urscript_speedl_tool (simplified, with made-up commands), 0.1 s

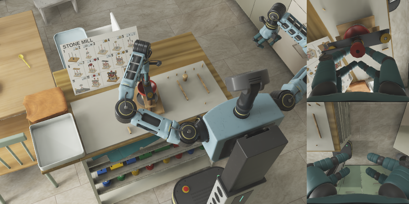R 572 1351 1244, 0 100 0, 92 0 38, 34, tips 19 -25 109, 19 25 110, -19 25 109, -19 -26 110. L -45 1421 1084, 0 100 0, 0 0 -100, 26, tips 19 21 131, 19 -22 131, -19 -7 126, -19 7 126. Base. Camera 1649, 0 83 55, 100 -1 0

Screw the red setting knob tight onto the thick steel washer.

right: speedl(in_tool([0.000, 0.000, 0.000, 0.00, 0.00, 0.00]), a=5)
right: rq_move(177)
right: set_thumb([0.000, 0.000, 0.000])
right: set_index([0.000, 0.000, 0.000])
right: set_middle([0.000, 0.000, 0.000])
right: set_ring([0.000, 0.000, 0.000])
left: speedl(in_tool([0.002, 0.035, 0.001, 0.01, 0.07, -2.02]), a=5)
left: rq_move(191)
left: set_thumb([0.000, 0.031, 0.000])
left: set_index([0.000, -0.011, 0.000])
left: set_middle([0.000, -0.010, 0.000])
left: set_ring([0.000, 0.030, 0.000])
set_base([0.000, 0.000, 0.00])
